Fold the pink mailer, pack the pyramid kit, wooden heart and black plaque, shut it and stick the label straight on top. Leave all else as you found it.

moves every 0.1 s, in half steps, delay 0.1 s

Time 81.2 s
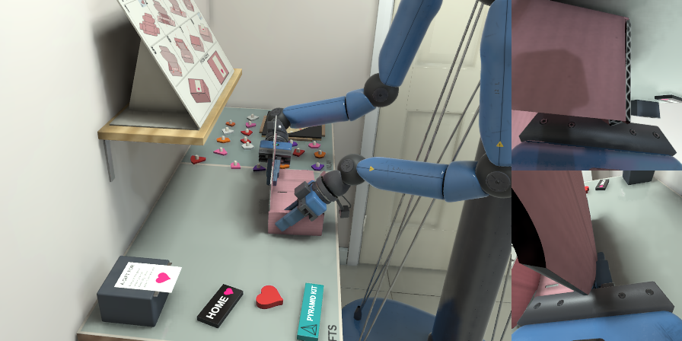C528 R513667545488548413401495511006e591607577 L516670498427568502493496400016e620607452

L496514490461500507492
L495516493456498505492
R501504496 L495512493459498507500
L494512491458496505491
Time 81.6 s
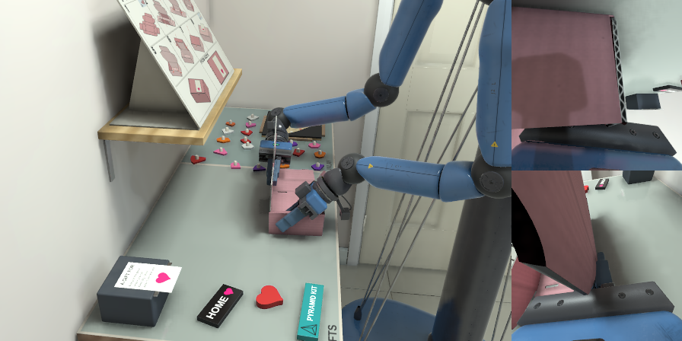C528 R513667545488549414401495511006e590607577 L516670497426567494492481402018e618608452

L493512493463494506490
L493512493468492505513
hold
L493512495487494504500
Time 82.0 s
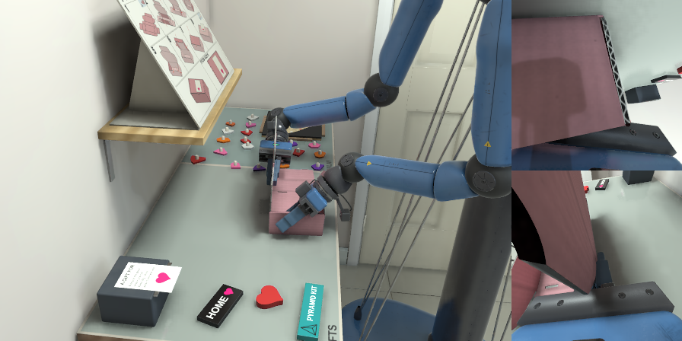C528 R513667545488549413401495511006e590607577 L516670497425564485491468406033e615608453

L495510497507496503500
L496504499523496502495
L496500499531498501500
L498498500534498498491
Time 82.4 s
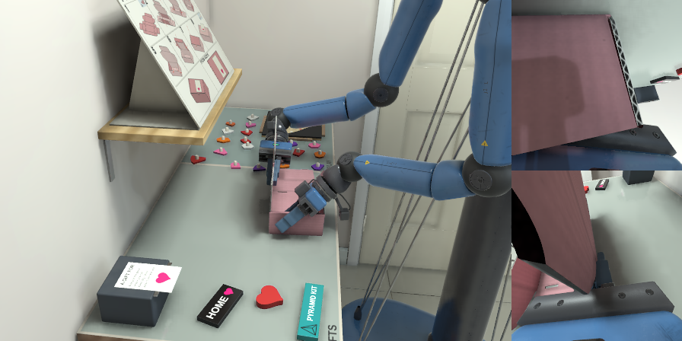C528 R513667545488549413401495511006e591607577 L516671497426565487493473404033e615608453

L510504498533498490500
L520510501530498483500
L524514500519498479500
L520512501507500479476
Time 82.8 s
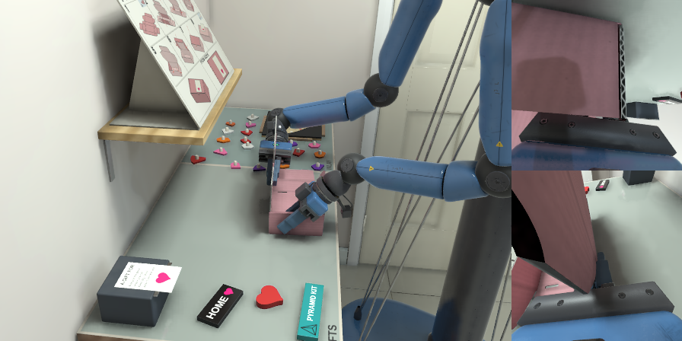C528 R513666545488548413401495511006e591607577 L518671497431572502494497400024e621607451

L512508500500502486500
L504504501
hold
hold
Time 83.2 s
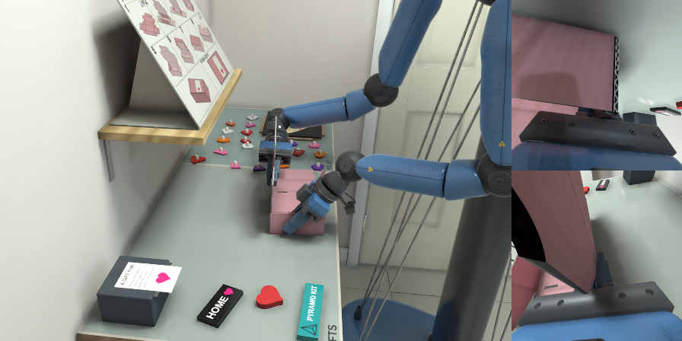C528 R513666545489548413401495511006e591607576 L521673497438578503495500400013e621607452

hold
R500504500498500500514
hold
hold
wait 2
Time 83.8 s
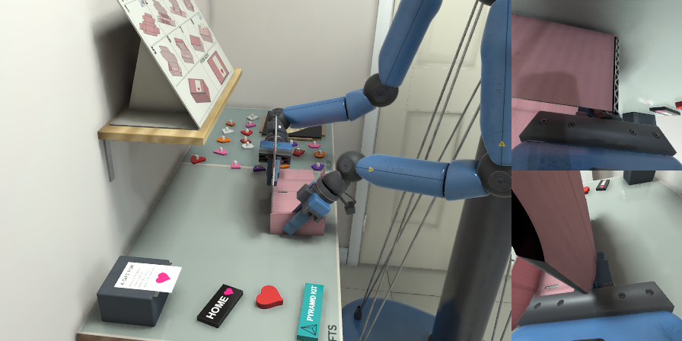C528 R513667545489548413401496510012e590607577 L521673497438578503495500400013e621607452

R500500500498500502500
R500500512
R501498532
R502494550508500499540
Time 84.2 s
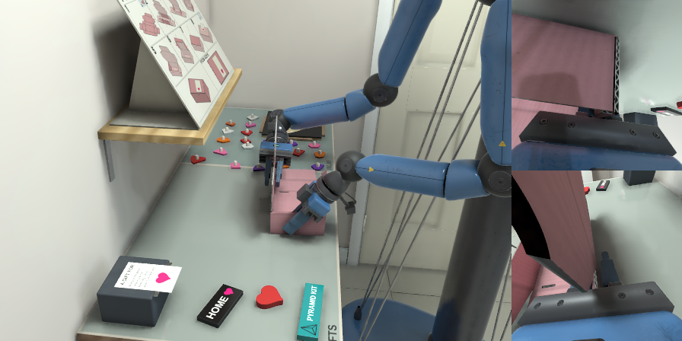C528 R513667545488547413401495510020e590607577 L521673498438578504494500400013e621607452

R503496564526498496540 L502502498
R500494571535498492540 L501502496
R494490574539498491539 L501502494
R474492561541496493500 L501502494
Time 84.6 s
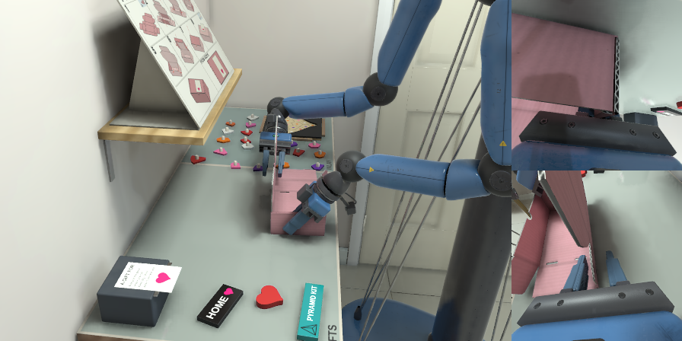C528 R513666559490561421400496509042e591607579 L521673497438579504493500400013e622607452

R447498533539496493500 L501502496
R435504511531498493500 L501504496
R440506502519500495500 L500508498
R461506498510500498500 L500510498
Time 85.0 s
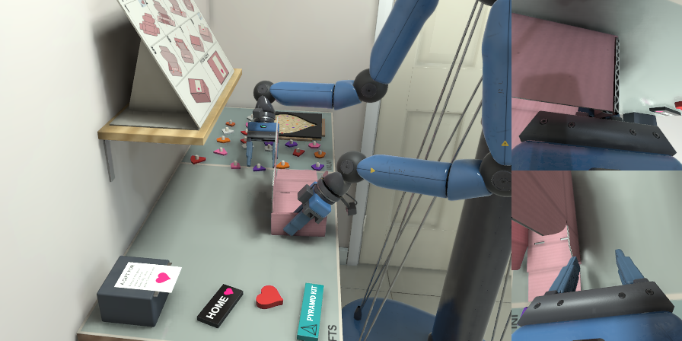C528 R504665568496580441400499506066e582604580 L521673496438579504493500400013e623607452

R484502499
hold
hold
hold
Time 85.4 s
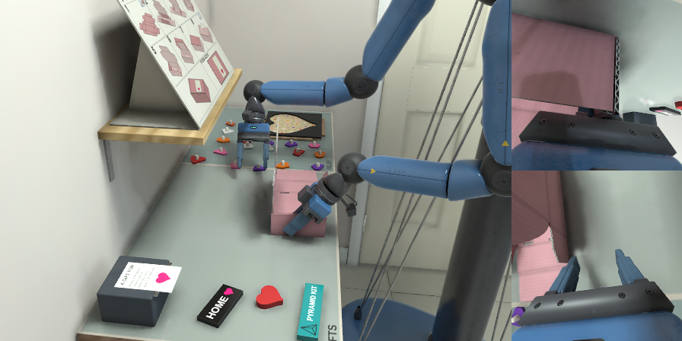C528 R499666568497583444400500506066e577602580 L521673496437578504493500400013e623607452

R510514486494500501500
R526526473490500500500
R545522476492500499500
R554510485492500501500
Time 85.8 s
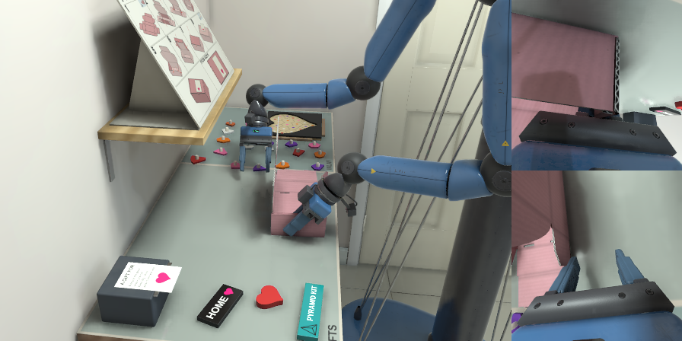C528 R502669565496581441400500506066e579603579 L521673496437578504493500400013e623607451

R556504481480500501500
R550500469464500502500
R537494457456500503500
R526490447454500502500
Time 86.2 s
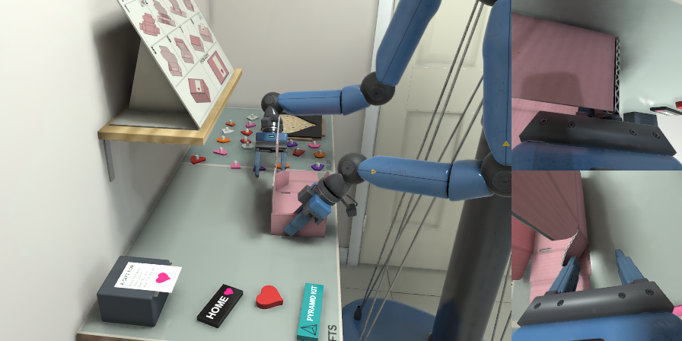C528 R513670560495570429400500507066e589607578 L521673496437578505492500400013e623607452

R511490443460500501500
R497490444468500501474
R487494447474500502500 L500508500499498496500
R485498456482500501460
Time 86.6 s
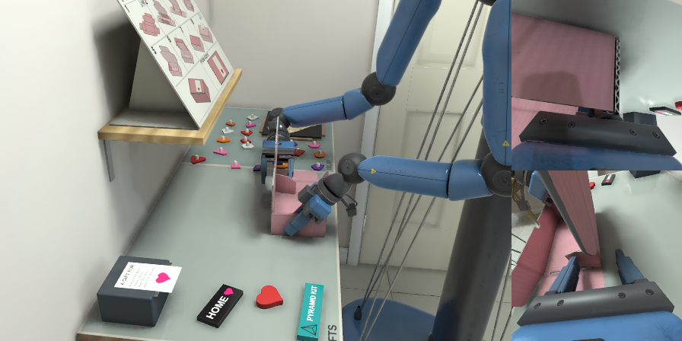C528 R516668548494546411400500507066e588606578 L521673496437578505493500400013e623607451

R488500476492500499460
R495500493498500500460
R498500500500500500460 L502508498
R498500500500500500464
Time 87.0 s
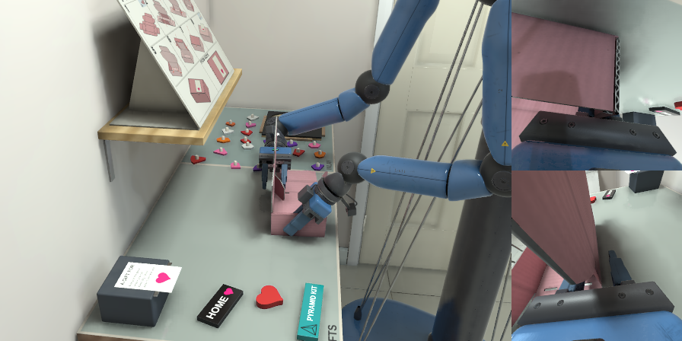C528 R514668542494538408400500506036e585605578 L521673496437578504494500400013e622607451

R498500500
hold
hold
hold
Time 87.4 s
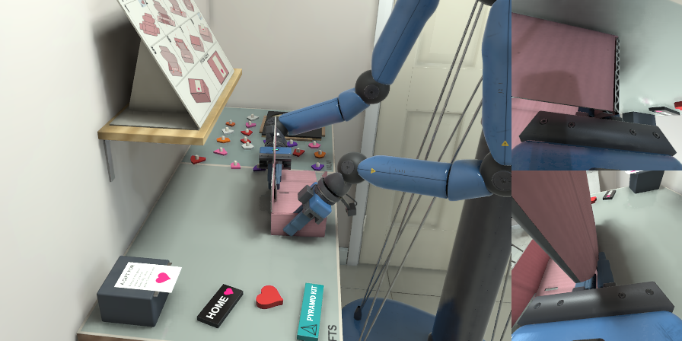C528 R515668542495538408400500506009e584605578 L521673496437578504494500400013e623607451

hold
R492502501500506502516
hold
hold
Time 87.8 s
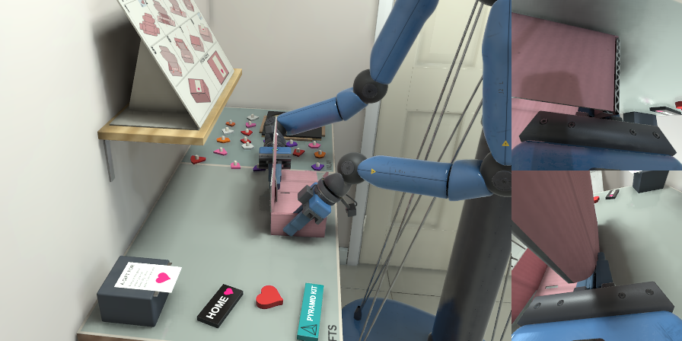C528 R515668542497538408400500503007e583605578 L521673496437578505493500400013e623607452

hold
hold
hold
hold
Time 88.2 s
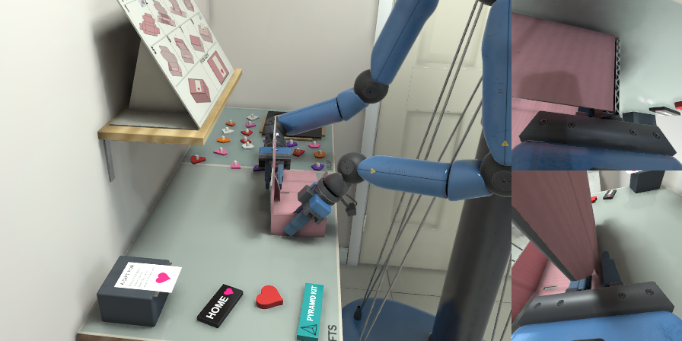C528 R514668542495538408400500506023e584605578 L521673496437578504494500400013e623607451

hold
hold
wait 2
R498500498
hold
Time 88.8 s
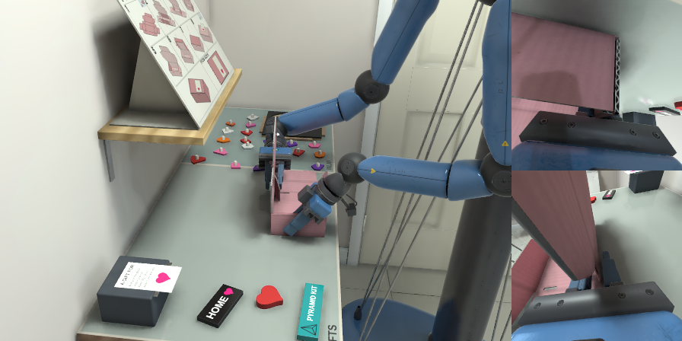C528 R514668542494538408400500506023e584605578 L521673496437578504494500400013e623607451

hold
R498500500
hold
R499500504502500500500
R501500518506500499500
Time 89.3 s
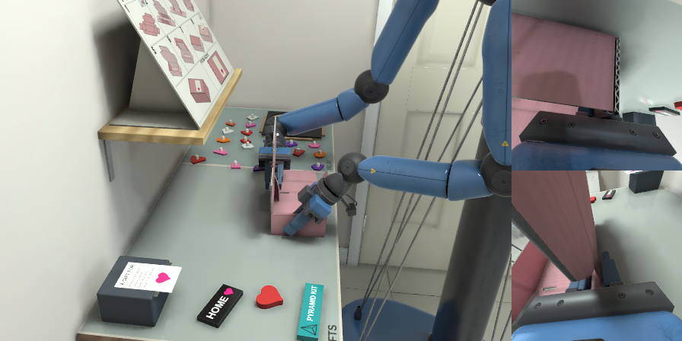C528 R514668542494538408400500506024e584605578 L521673496437578504494500400013e623607451

R504500538516500497500
R504502560530500497500
R510504573540502497500
R532500580538500498500
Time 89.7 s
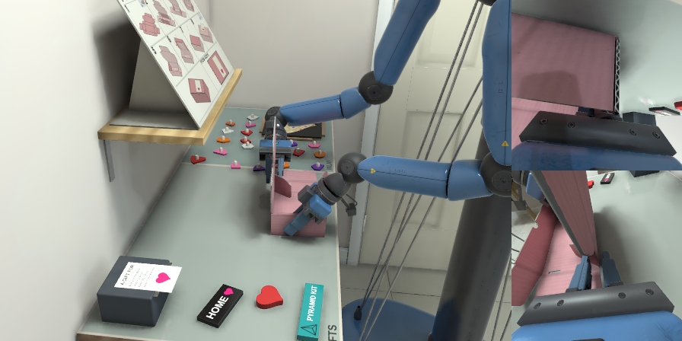C528 R515668552495553415400500506023e587606579 L521673496437578504494500400013e623607451

R555496576530500499540
R579496562526500498540
R597498545526500498540
R607500523526500498540
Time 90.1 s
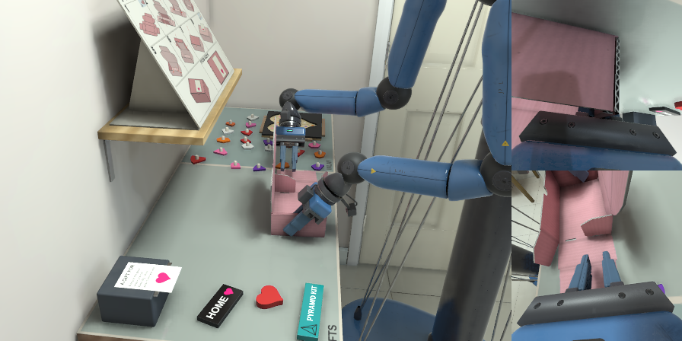C528 R529667568495571430400500507026e600609576 L521673496437578504494500400013e623607451

R612502506526498498533
R614502501526496496500
R611502496527496491500
R604510479533494488500
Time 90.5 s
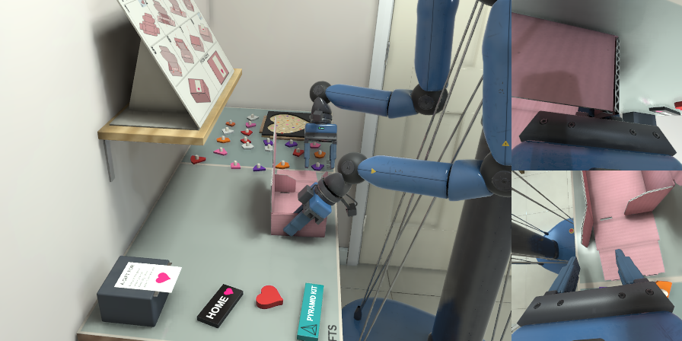C528 R553667570497584446400500506066e622609565 L521673496437578504494500400013e623607451

R589516461535494488500
R554518444526500500500
R514518441514504510500
R481520473
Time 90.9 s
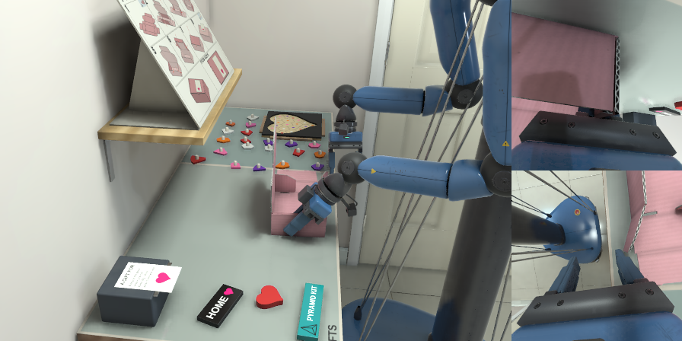C528 R569670560500594465400502505066e643603562 L521673496437578504494500400013e623607451

R456520505500502502500
R435514513
R429512502
R435504487
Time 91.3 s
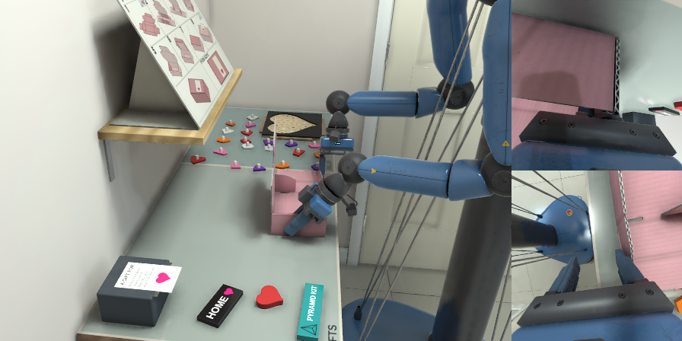C528 R559674560498594467400500507066e639605566 L521673496437578504494500400013e623607451

R445498475
R457492461
R467488451
R481488444
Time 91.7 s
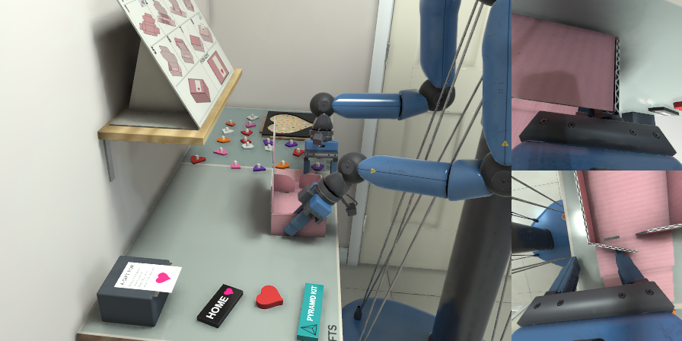C528 R548673553498594467400500507066e629608570 L521673496437578504495500400013e623607451

R494492442498500500474
R505496446
R509498458498500500460
R507500479498500500460
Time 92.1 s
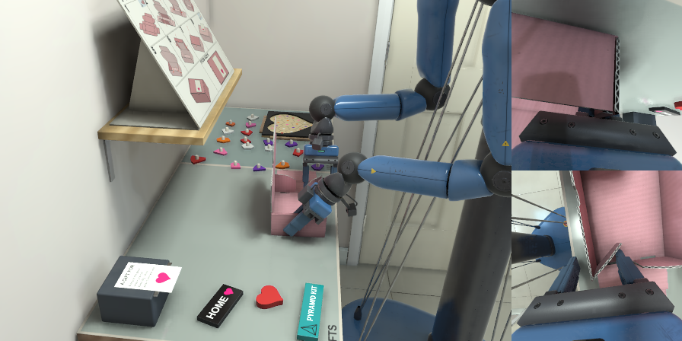C528 R547672541498594466400500507061e626608573 L521673496437578504494500400013e623607451

R503500493500500500460
R500500500500500500461 L500508500
hold
hold
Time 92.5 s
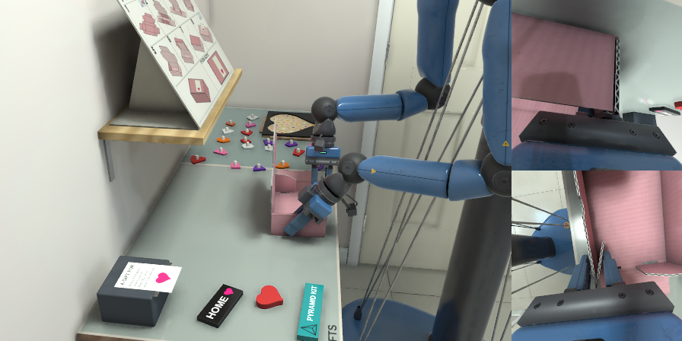C528 R548672540498594466400500507026e627608574 L521673496437578504494500400013e623607451

hold
hold
R502500500500498500513
hold
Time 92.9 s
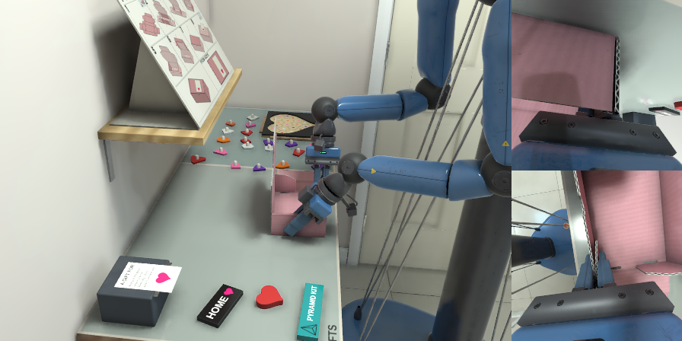C528 R547672540497594466400500507010e627608574 L521673496437578504494500400013e623607451

hold
hold
hold
hold
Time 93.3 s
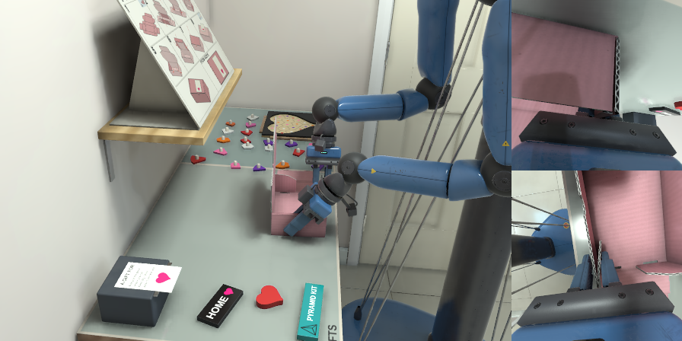C528 R548672540497594466400499507024e627608574 L521673496438578504493500400013e623607451

R497500505
R497500519
R500500536
R504502558
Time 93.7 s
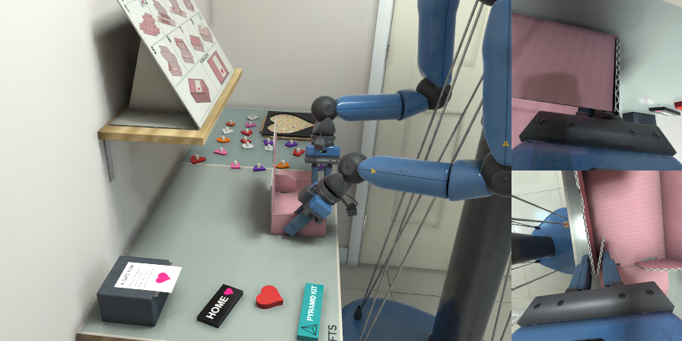C528 R548672543497594466400500506024e627608574 L521673496438578504493500400013e623607451

R502502573500498500476
R495494566499492504500
R487486555496484511500
R483480554489468522500
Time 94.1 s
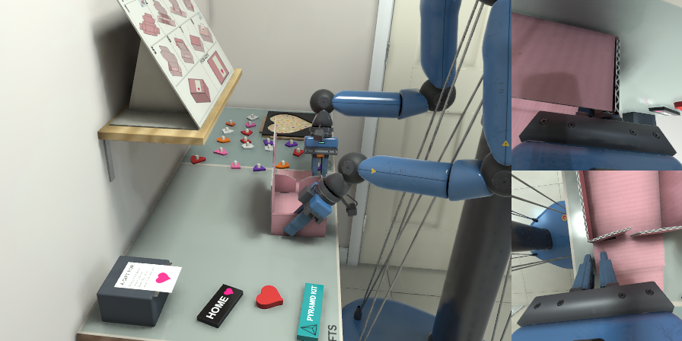C528 R548671557497593464400497502008e629608570 L521673496438578504494500400013e623607451

R481480554487454533500
R479482554486448539500
R478484552487448541500
R474488553489450542500
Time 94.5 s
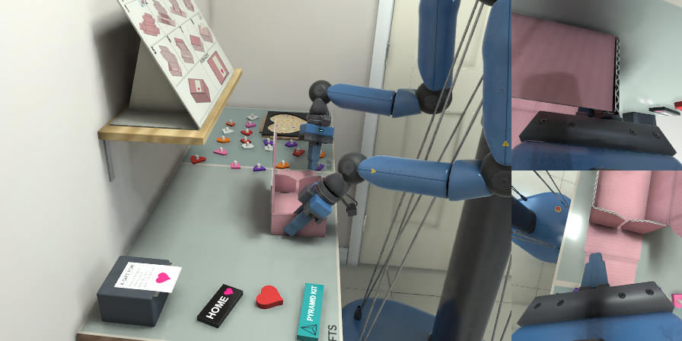C528 R544667569488587452409471471000e625608566 L521673496437578504494500400013e623607451

R470492552491450544500
R464496549493452546500
R461498545494454548500
R461500545494456550500
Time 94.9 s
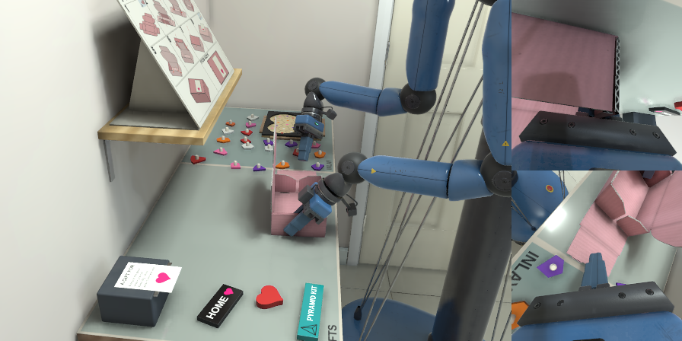C528 R537665580479577440440441446000e615609568 L521673496438578504494500400013e623607451

R465502542496460551500
R469502536497462553500
R476500526498466549500
R486500514501480530500
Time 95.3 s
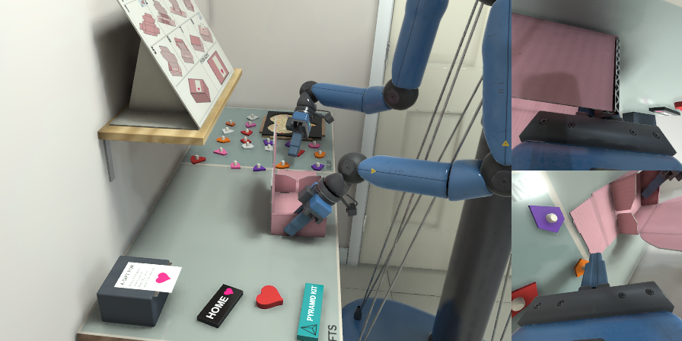C528 R530665588471564429485424437000e605609576 L521673496438578504494500400013e623607451

hold
R498500498
R498500498500500500500
hold
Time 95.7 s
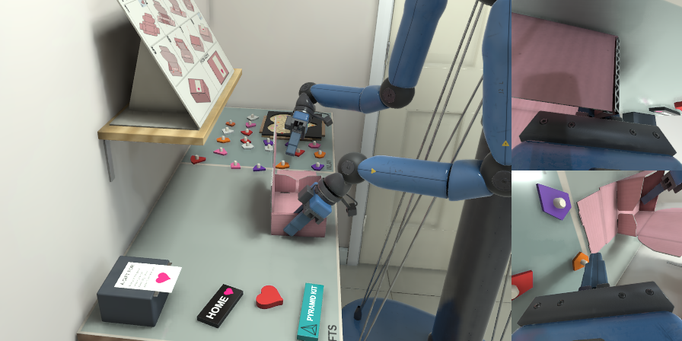C528 R528665589469562428496424436000e603609579 L521673496438578504494500400013e623607451

hold
R500506498 L500504498508500497500
R501512496 L499500496517500495500
R501514494 L499498496522500496500
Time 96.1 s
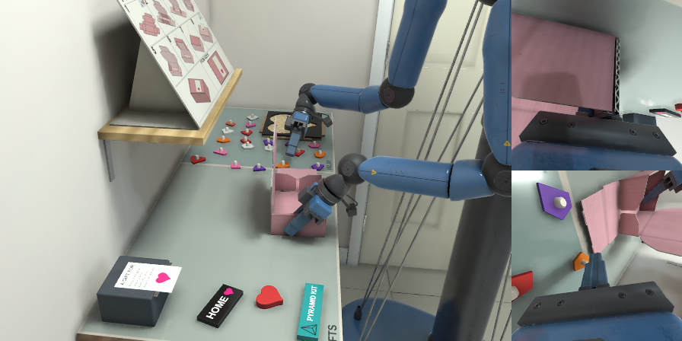C528 R528666589469562428496423436000e603609579 L521673496438578508493505400013e623607451

R501512492 L499496496520500497500
R500512478 L500494498
R500512464
R500508453
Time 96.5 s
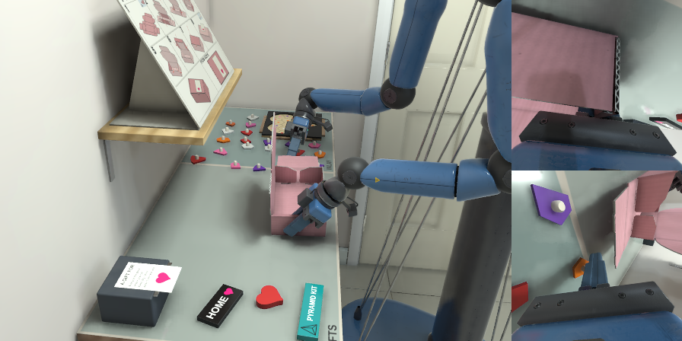C528 R528669585469562428496423436000e603609578 L521672496440578516494515401013e627606453

R500506451 L500500500
R501504457 L500504502490500502500
R502500465 L500508502480500501500
R503490467 L499508508482500501500
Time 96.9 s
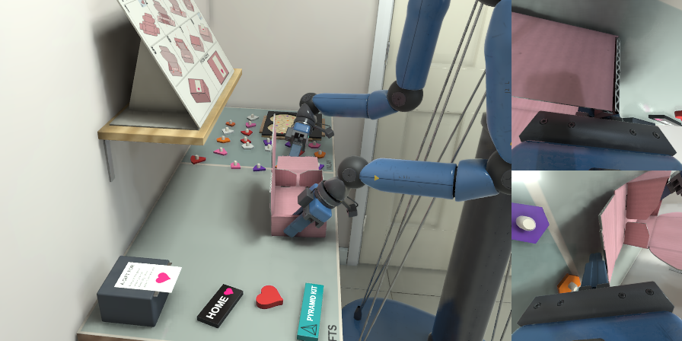C528 R528670576469562428496424436000e607609573 L521673495439578511494509401013e626606452

R500480465500500498540 L499510508488500500500
R500474464500500498540 L499510506495498497500
R497470460500500500540
R495470458500500500540 L502510500499500496500
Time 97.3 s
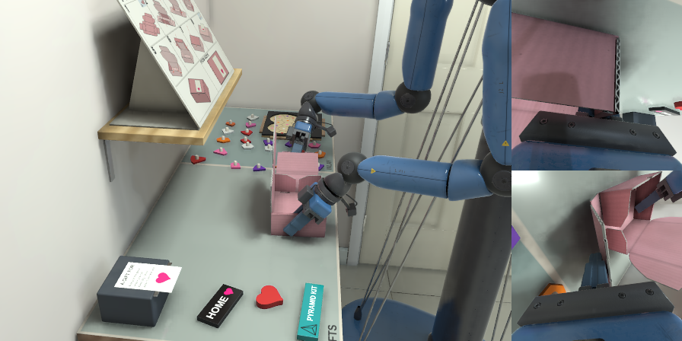C528 R529665569469563428495424435000e612609570 L521673496438578504494500400013e623607452

R496472454498500500540
R496478452498500500532
R496484452502500500500
R503488455514498498500
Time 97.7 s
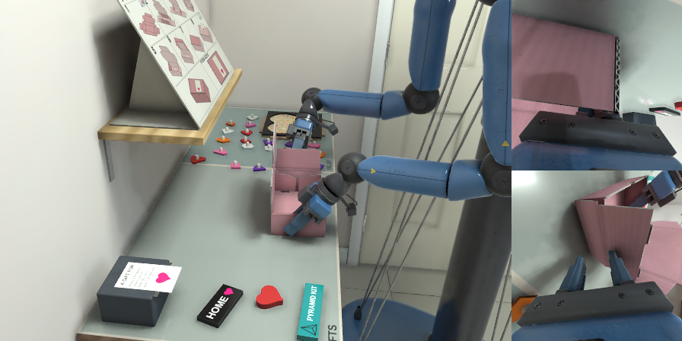C528 R528660559469563428495424435047e617609568 L521673496438578504494501400013e623607452

R510492460524496496500
R506496464532498497500
R502500465534500496500
R497510468532500497500
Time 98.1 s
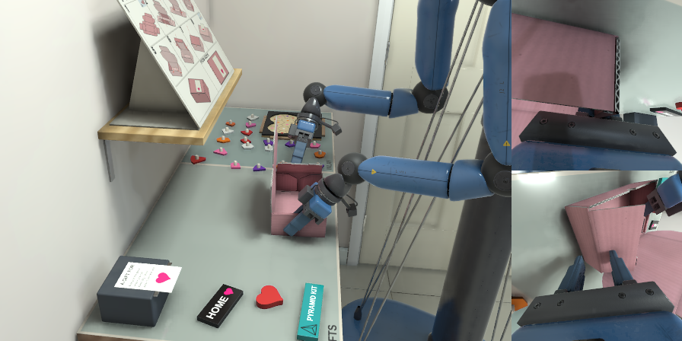C528 R529658550472576442494438421046e623609568 L521673496438578505493501400013e623607451

R493520473532500499500
R491528481535500502500
R490534489535502504500
R490536500534504507500
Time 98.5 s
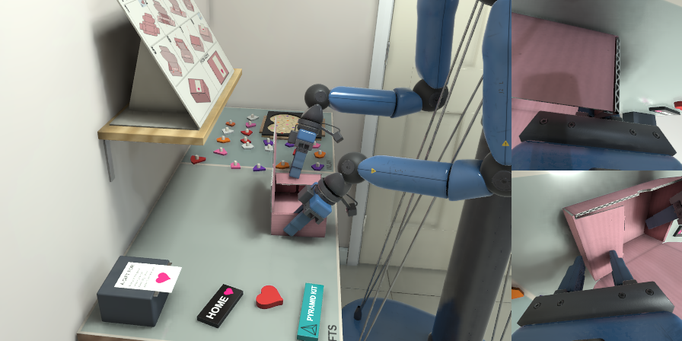C528 R528663545471589464494460408047e624608572 L521673496437578504494500400013e623607451

R491536506534504510500
R489532510535504512500
R490528514531504513500
R491518510518502509500
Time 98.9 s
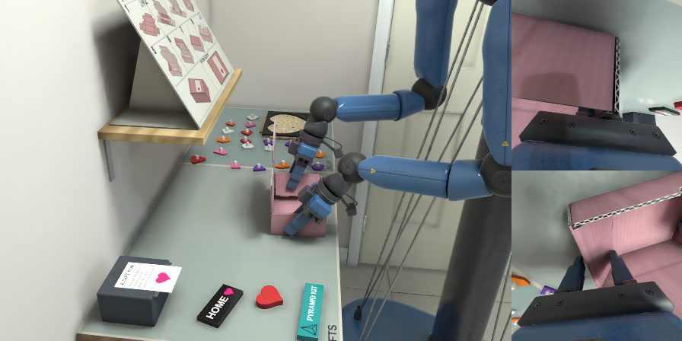C528 R526669546463592488494484401047e624608575 L521673496437578504494500400013e622607452

hold
hold
R498502502502500500500
hold
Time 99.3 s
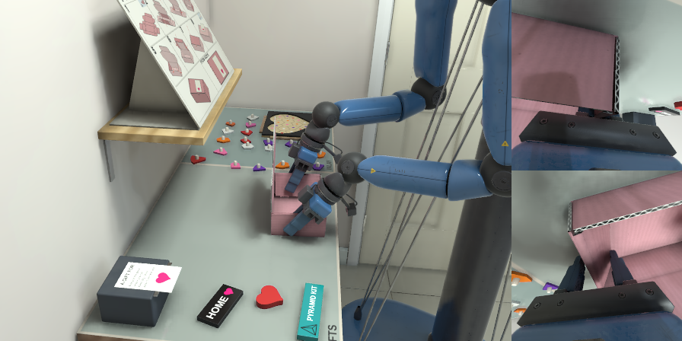C528 R526671547460592492493489401047e624608575 L521673496437578504494500400013e622607451

hold
R488506500515502516500
R478510500528502532489
R478504500525500540500
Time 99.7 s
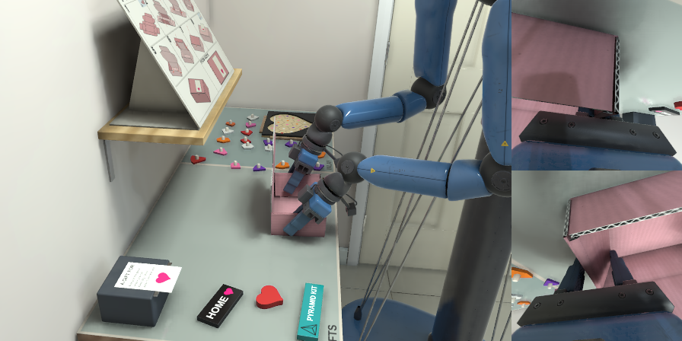C528 R524672547453588500493496400047e624608576 L521673496437578504494500400013e622607452

R480496501517498540475
R487492504510498537500
R491492508507498531483
R493496507506500521500
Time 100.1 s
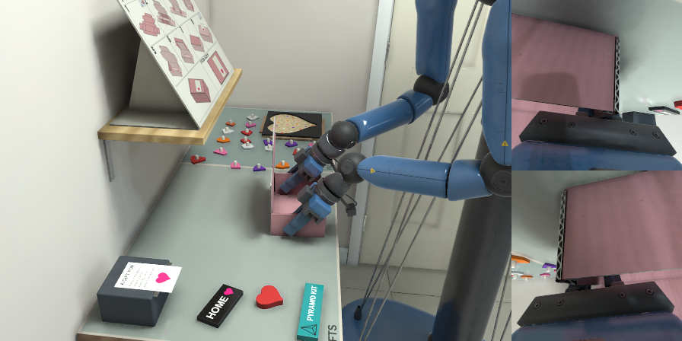C528 R521671548431572508494505400020e628607581 L521673496437578504494499400013e622607452

R495498505504502510490
R495500505505502505491
R494502503507500505493
R497504505517500503493
